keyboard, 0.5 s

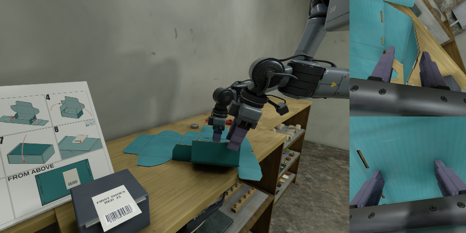R 183 333 737, -9 100 2, -22 0 -98, 90. L 168 215 478, -27 95 15, -22 9 -97, 45. Base. Camera 349, 0 28 96, 100 1 0

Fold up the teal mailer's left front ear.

L> d66 f82 s20 k5 l3 x45
